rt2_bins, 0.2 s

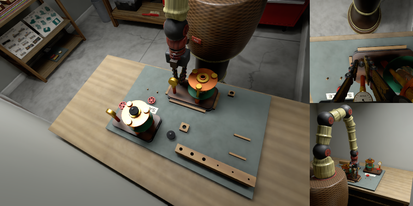R 425 83 72, 0 0 -100, -34 94 0, 19. Base. Camera 753 421 668, -22 -47 -85, -72 67 -19

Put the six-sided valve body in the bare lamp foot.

0 128 128 127 128 128 128 228 128 128 128
